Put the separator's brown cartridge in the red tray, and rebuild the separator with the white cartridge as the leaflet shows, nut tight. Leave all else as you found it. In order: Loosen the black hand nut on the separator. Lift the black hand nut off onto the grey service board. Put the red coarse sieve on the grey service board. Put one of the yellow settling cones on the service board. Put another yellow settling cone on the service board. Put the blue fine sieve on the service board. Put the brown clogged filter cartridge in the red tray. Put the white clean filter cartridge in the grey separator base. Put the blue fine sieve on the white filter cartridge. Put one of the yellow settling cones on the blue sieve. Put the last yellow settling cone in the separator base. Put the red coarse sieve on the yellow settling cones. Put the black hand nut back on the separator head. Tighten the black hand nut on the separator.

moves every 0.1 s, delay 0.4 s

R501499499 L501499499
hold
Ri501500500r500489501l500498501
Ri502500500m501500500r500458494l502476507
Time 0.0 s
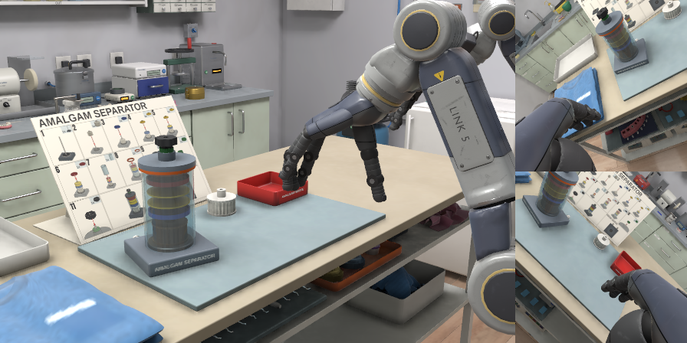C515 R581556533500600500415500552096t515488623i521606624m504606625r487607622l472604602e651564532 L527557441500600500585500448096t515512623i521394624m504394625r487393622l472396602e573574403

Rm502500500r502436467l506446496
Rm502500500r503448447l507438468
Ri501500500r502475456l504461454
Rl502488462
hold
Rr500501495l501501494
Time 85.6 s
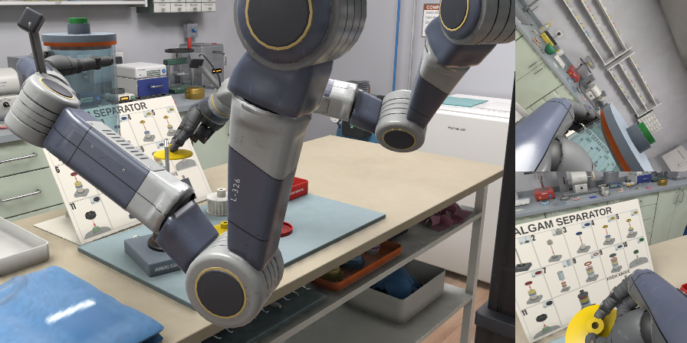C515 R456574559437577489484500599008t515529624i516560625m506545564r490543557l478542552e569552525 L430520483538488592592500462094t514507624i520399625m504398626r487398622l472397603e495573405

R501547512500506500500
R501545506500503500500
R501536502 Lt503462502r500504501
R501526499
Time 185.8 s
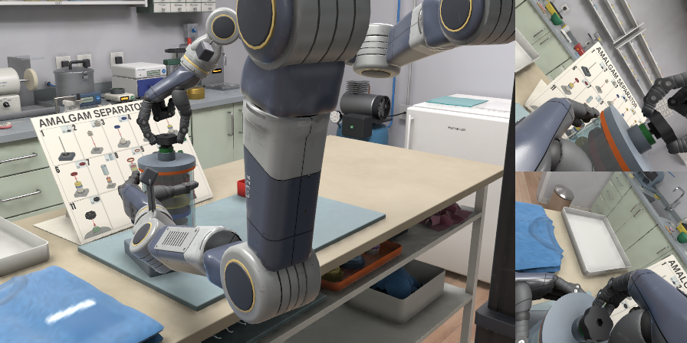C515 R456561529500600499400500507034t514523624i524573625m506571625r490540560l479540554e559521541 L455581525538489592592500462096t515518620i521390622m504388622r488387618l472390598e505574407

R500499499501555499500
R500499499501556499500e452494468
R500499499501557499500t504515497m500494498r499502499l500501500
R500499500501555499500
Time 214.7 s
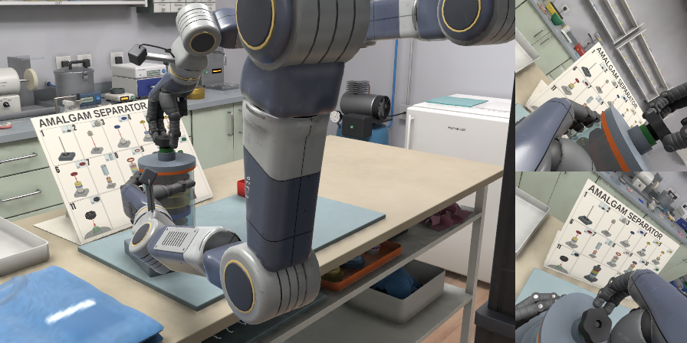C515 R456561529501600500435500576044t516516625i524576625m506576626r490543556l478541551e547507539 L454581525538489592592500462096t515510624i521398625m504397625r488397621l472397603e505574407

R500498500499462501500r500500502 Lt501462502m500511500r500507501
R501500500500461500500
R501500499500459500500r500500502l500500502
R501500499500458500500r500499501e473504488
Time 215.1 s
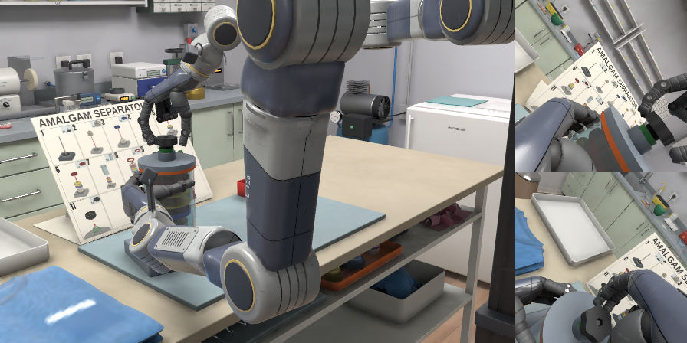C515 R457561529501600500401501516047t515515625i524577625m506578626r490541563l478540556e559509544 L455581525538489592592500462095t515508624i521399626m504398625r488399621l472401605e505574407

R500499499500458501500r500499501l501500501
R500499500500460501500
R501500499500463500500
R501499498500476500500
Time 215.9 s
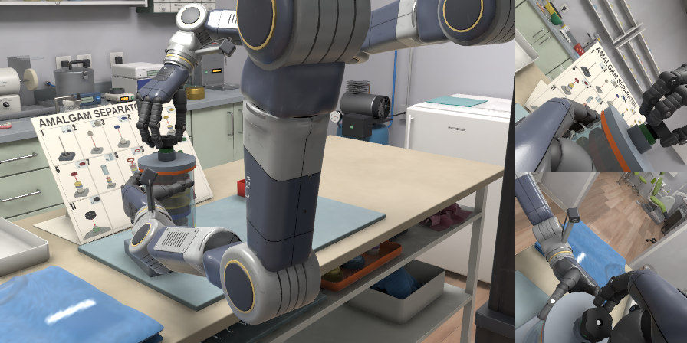C515 R456561529500600499448500414047t515515625i524577625m506578626r490540566l479540559e540513533 L455581525538489592592500461093t515507625i521399626m504398625r488399621l472402606e505574407

Rt500506500i500495500m500494500
R501500499500501500500
R502500499500502500500t500505500i500495500m500494500 Lt500464502i499517503r500508501
R502499500500502500500t500505500i500495500m500500499
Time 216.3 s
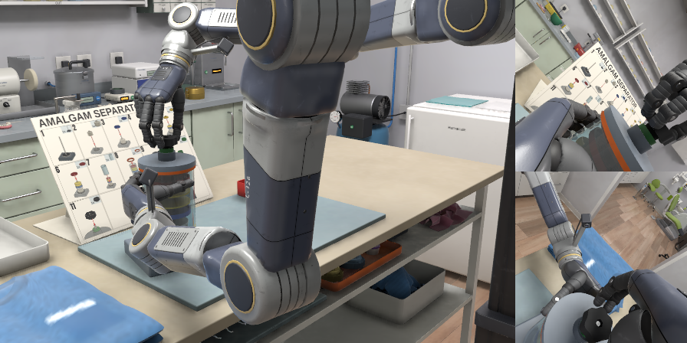C515 R456561529500600500455500411047t515515625i524577625m506578626r490540566l479540559e537512532 L455581525538489592592500461093t515507625i521399626m504398625r488399621l472402606e505574407

R502499500500502500500t500503499i499498500m500498499
Rt501513497i499494499m500493498r500500498l500500499
R502500500500502500500t502519495i498491498m500488497r500500497l500500497
R502500500500504500500m500489497
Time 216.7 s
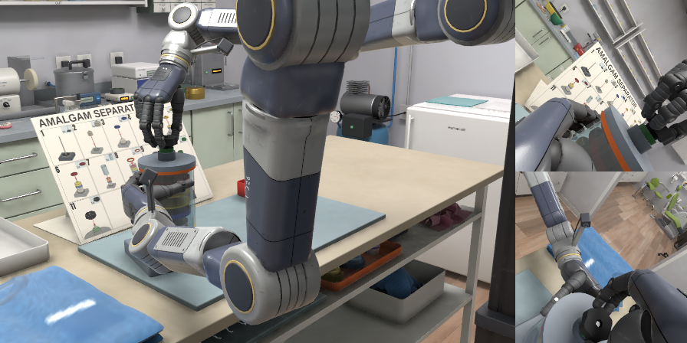C515 R456561529500600500454500411038t515520625i524573625m506573626r490540566l479540559e538512532 L455581525538489592592500461093t515507625i521399626m504399625r488399621l472402606e505574407

R501500500501517500500t502519496i499490498m500488497r500500497e519503512
R501500500501532500500t502522494i499488497m499486496r500500497l501501498
R502499500500541501500t502525493i498486497l501501498
R502499500499544501500t502527492m499485495r500500497l501501498e534501517 L501500501
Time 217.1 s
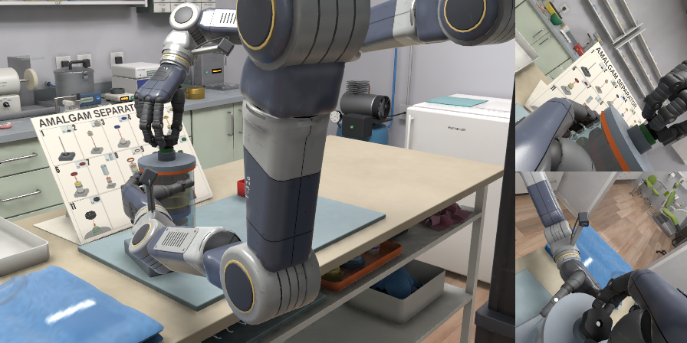C515 R456561529500600500452500412035t515522624i524572626m506572625r490540564l479540558e539512533 L455581525538489592592500461093t515507624i520399626m504399625r487400621l472402606e505574407

R501500500500542500500l500500498
R501499500500540500500r500501497l500500498
R501499500500534501500e509484506
R501499500500526501500t505527492i498487496r500501498l500501498
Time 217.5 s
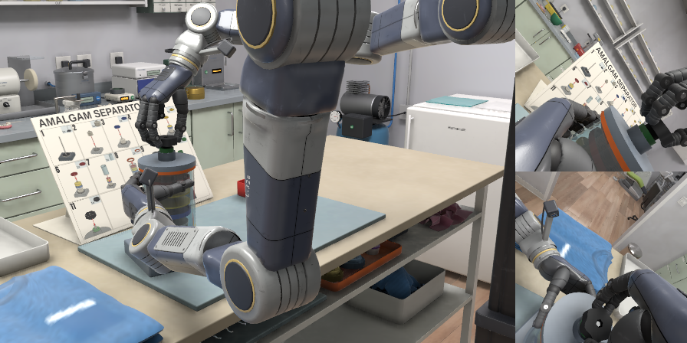C515 R456561529500600500421501439034t515523624i524571625m506572626r490540561l479540555e551515539 L455581525538489592592500461093t515507624i520399626m504399625r487399621l472402606e505574407

R501499501500520500500 Lt500465502m501511501
R501499501500518500500
R501499500500518500500r499501499
R501499500500518500500e492491498
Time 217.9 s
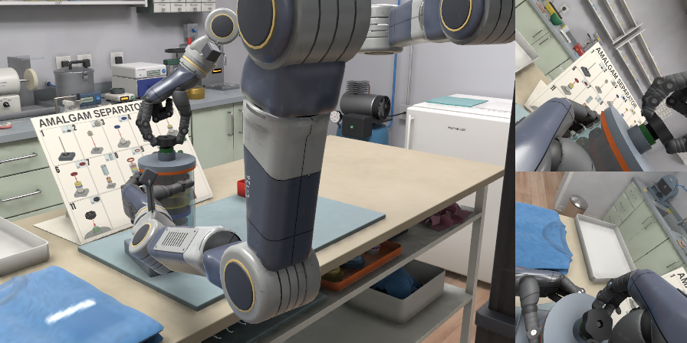C515 R456561529500600500401500487033t513523624i524571626m505572626r490541558l479541553e560510544 L455581525538489592592500461093t515507624i520399626m504399625r487400621l472402606e505574407

R501499500500518500500
R501499501500518500500
R501499501500514500500
hold
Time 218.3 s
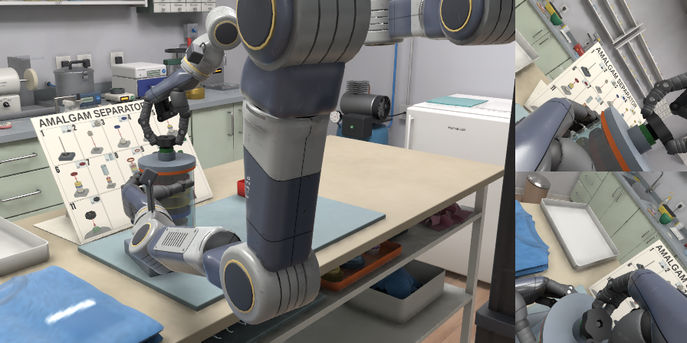C515 R456561529500600500402500520033t514523624i524571625m505571625r490542557l478541551e559507544 L455581525538489592592500461093t515507624i520400626m504399626r487400621l472402606e505574407

R502499501t508527492r500501499
hold
hold
R502499501500509500500
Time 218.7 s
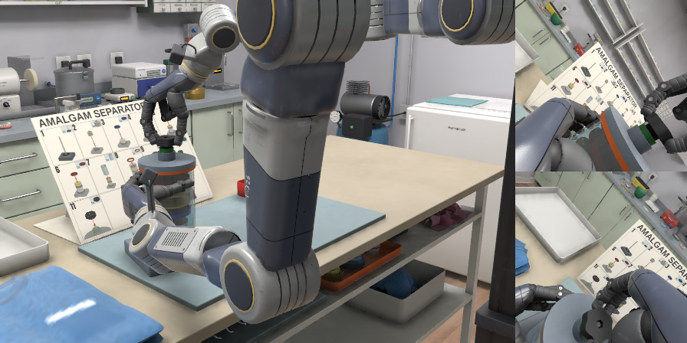C515 R456561529500600500410500543033t513523624i524570625m506571625r490542556l478542551e556504543 L455581525538489592592500461093t515507624i520400626m504399626r487400621l472402606e505574407

R502499500500518500500e487494495
R501499500500521500500
R501499500500522500500
R502499500500522500500
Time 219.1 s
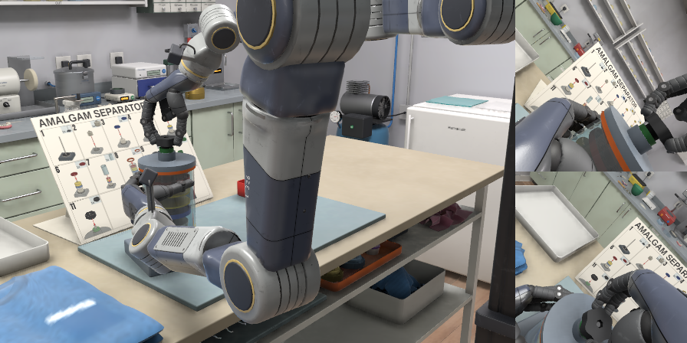C515 R456561529500600500410500544033t514523624i525570625m506571625r490543556l478542551e556504543 L455581525538489592592500461093t515507624i521400626m504399626r487400621l472402606e505574407

R502499501500520500500 Lt499466502r501508501
R502499501500513500500t510527492i497486497
hold
hold
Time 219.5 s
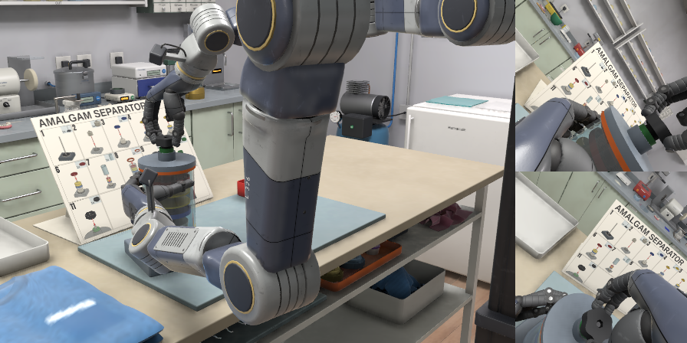C515 R456561529500600500426500567033t513523624i525570625m506571625r490543556l478542551e550503541 L455581525538489592592500461093t515507624i521400626m504399626r487400621l472402606e505574407

hold
R502499500500508500500t512527491
R502499500500516500500e487497492
R502499500500519500500
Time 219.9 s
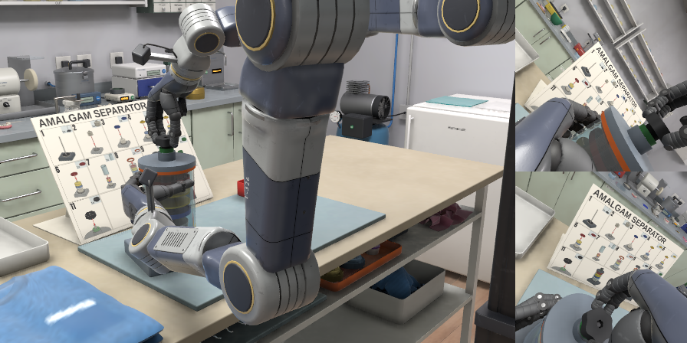C515 R456561529499600500439500579033t512523624i525570625m506571625r490543556l478542551e546503538 L454581525538489592592500461093t515508624i521400626m504399626r488400621l472402606e505574407

R501499500500519499500
R501499500500519499500
R501499500500517500500
R502499500500511500500
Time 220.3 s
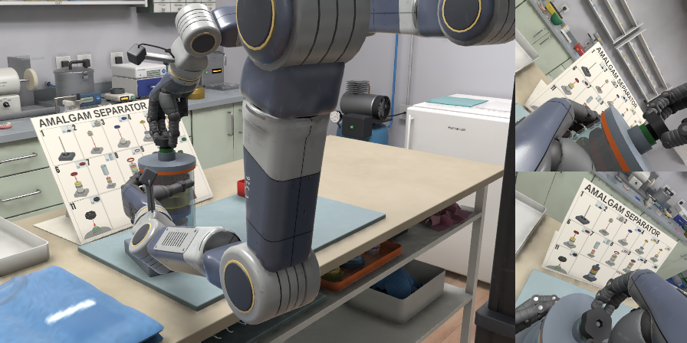C515 R456561529499600500448500586033t514523624i525570626m506571625r490543556l478542551e544503537 L455581525538489592592500462093t515508624i521400626m504399626r488400621l472402606e505574407

hold
hold
R502499500500508500500
R502499500500514500500e487498490
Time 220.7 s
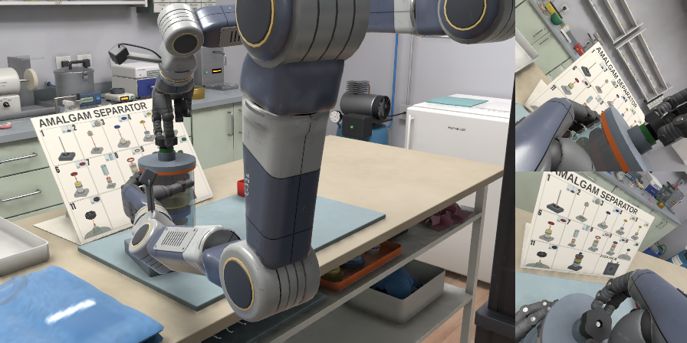C515 R456561529500600500472500596033t514523624i525570626m506571625r490543556l478542551e537503533 L454581525538489592592500461093t515508624i521400626m504399626r488400621l472402606e505573408

R502499500500516500500
R502499500500515500500t512528491i496486495m500487495
R502499500500510500500
hold
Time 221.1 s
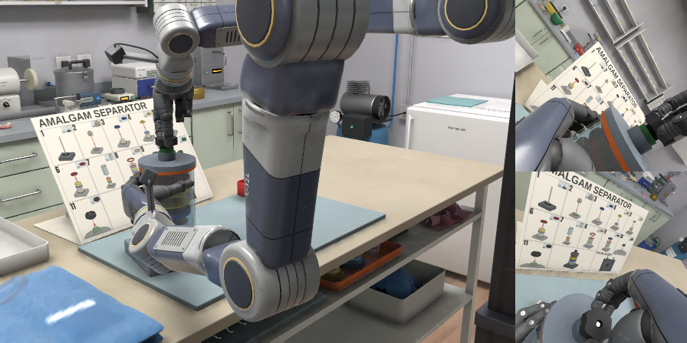C515 R456561529500600500476500597033t514522624i525570626m506571625r490543556l478542551e536504531 L455581525538489592592500461093t515508624i521400626m504399626r488400621l472402606e505573408

hold
Rt510521495i497489498m500489497 Lt500475503i500513502m500508500r500506501
Rt504507499i499496499m500496499 Lt500492502i500504501m500503500r500502500
Rt500499500i500501500m500501500 Lt500501500i500499500m500499500r500499500l500499500
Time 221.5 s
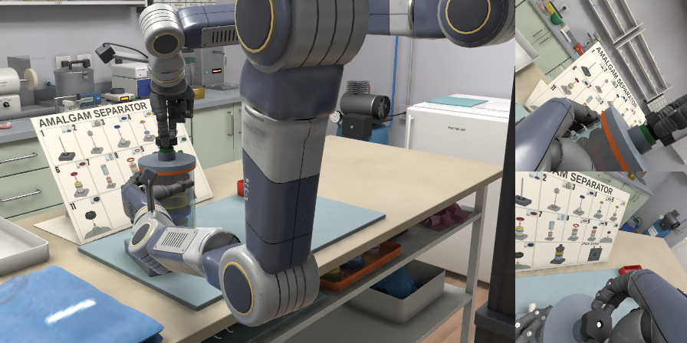C515 R456561529500600500497500600033t513523624i525570625m506571625r490543556l478542551e532504528 L454581525538489592592500461093t515508624i521400626m504399626r488400621l472402606e505575407

Rt500498500i500502500m500502500 L501499499t500502499i500498499m500498500r500498500l500498499
Rt500498500i500503500m500504500 Lt500502499i500497499m500496500r500496500l500497498
R501498499t500497500i500504500m500505500 L501499498t500503499i500496499m500496500r500496500l500496498
R501493499500497500500t502489500i499512500m500511500r500498504l500499502 L498499491t500511494i500488494m500488495r500486495l500488492
R501485499500493500500t502481500i499519500m500518500r500499504l501498505 L493498481t500516492i500483490m500485491r500484491l498479484
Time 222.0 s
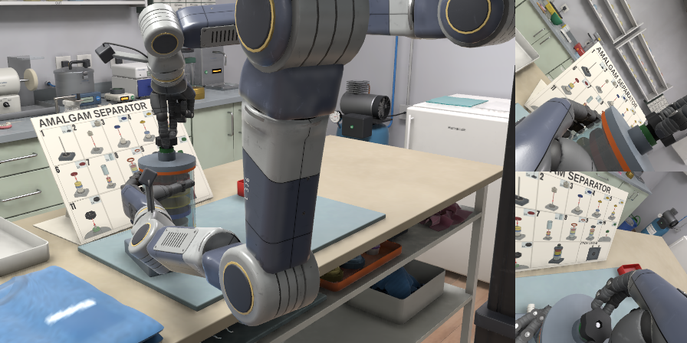C515 R456561529500600500498500600036t512520624i526571625m506572626r490543556l478542551e531504528 L454582525538489592592500461096t515510624i521399626m504398626r488399621l472402606e505575407

R502477499500488500500t502485500i499515500m500514500r500498507l500499504 L488495469t499517491i500483489m500488492r500487492
R504471501500484500500t501492500i499508500 L485491461t497511493i500488491m500489492r500491494
R509473504500483500500r500500504l500500502e522483516 L484484458t498505496i500494495r500493496l499494494
R516478509500482500500r500500502 L485476459
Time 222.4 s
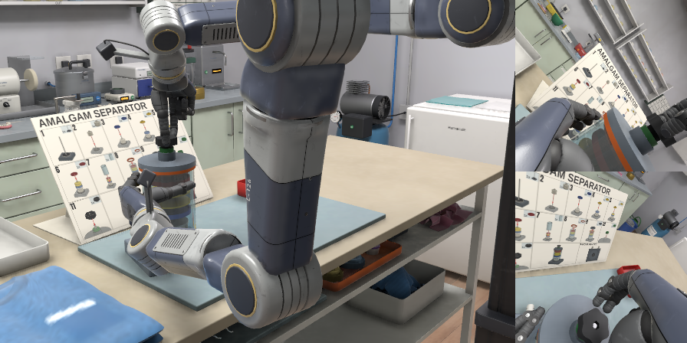C515 R456560529500600500497500600046t513516624i525577625m506578626r490542556l478541552e532503528 L454582524538489592592500462096t515514622i521393624m504392625r488393621l472398604e505575406

R523486514500481500500r500500502 L486469462t502500499
R528492518499481500500r500500502l500500502 L487466465
R531495520499482500500r500500502 L488465468
R532497520500482500500e550499518 L489468472
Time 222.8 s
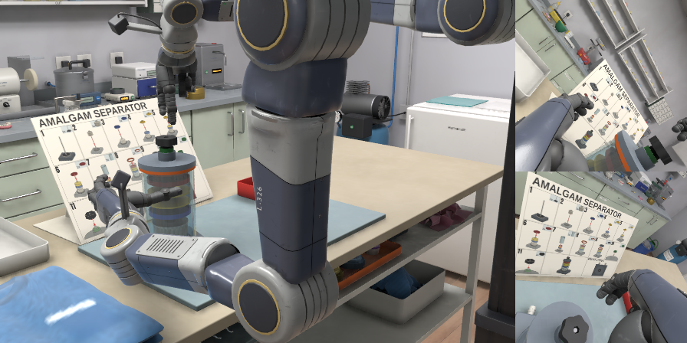C515 R459548531500600500472500596075t515502625i524592625m506591626r490541564l478540556e538497533 L447576506538489592592499462096t513530613i521376613m504376614r488377611l471382592e509575399

R531497519500483500500 L492475478
R528496517500484500500l501499501 L495483485
R521497512500488500500 L497492492
R514499508500492500500 L499497497
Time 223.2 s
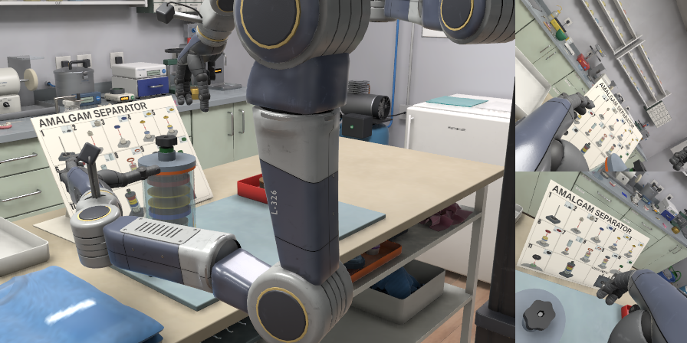C515 R469545538500600500449500586075t515502625i524592625m506592626r490540566l478540558e557496543 L441564493538490592592499462096t515531612i521376613m504376613r488375610l471382591e513575396

R506499503
hold
hold
hold
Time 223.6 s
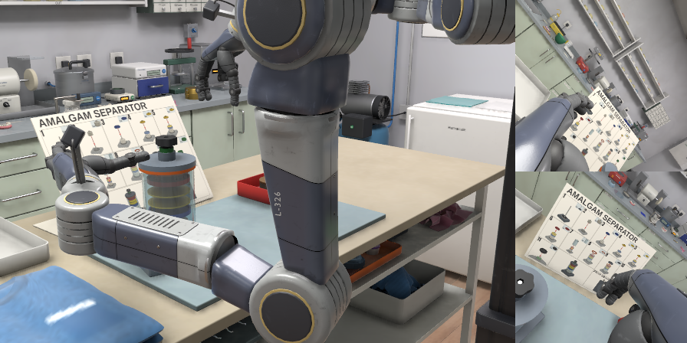C515 R481544545500600500431500572075t515502625i524592625m506592626r490540566l479539559e575496548 L439556486538490592592499462096t515530612i521376613m504376613r488375610l471382591e513575396

R501499499
hold
hold
hold
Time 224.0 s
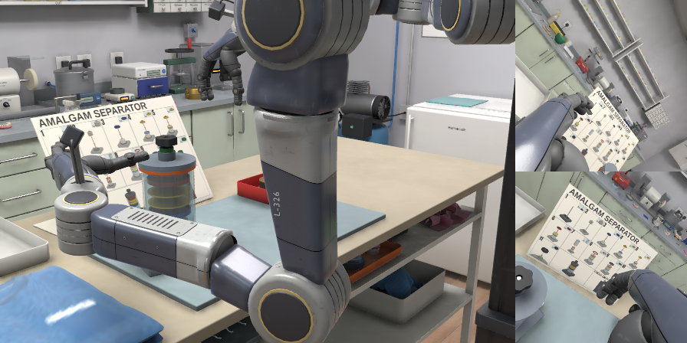C515 R482544546500600500428500570075t515502625i524592625m506592626r490540566l479539560e578497548 L438556486538489592592499462096t515530612i521376613m504376613r488375610l471381591e513575396

hold
hold
hold
hold
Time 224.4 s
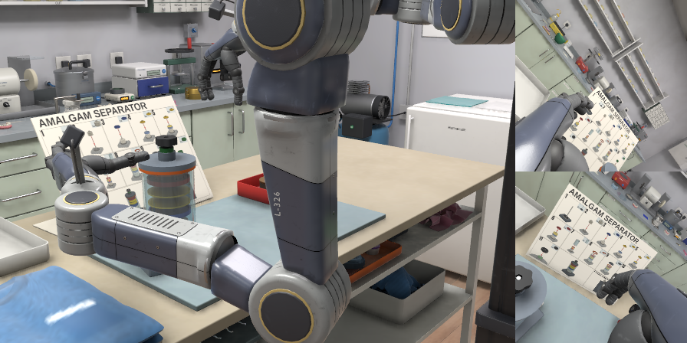C515 R482543546500600500429500570075t515502625i524592625m506592626r490540566l479539560e578497548 L439556486538489592592500462096t515530612i521376613m504376613r488375610l471381591e513575396

hold
hold
hold
hold
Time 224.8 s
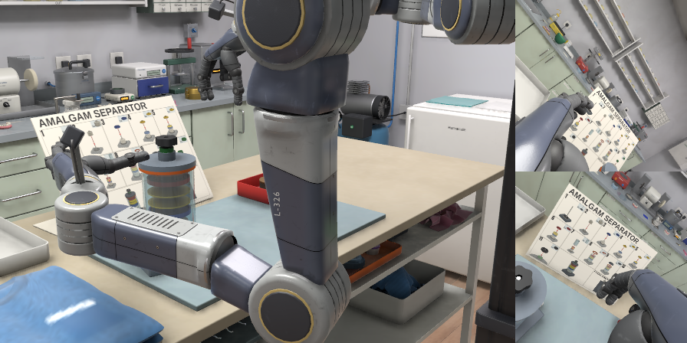C515 R482543546500600500429500570075t515502625i524592625m506592626r490540566l479539560e578497548 L439556486538489592592499462096t515530612i521376613m504376613r488375610l471381590e513575396

done
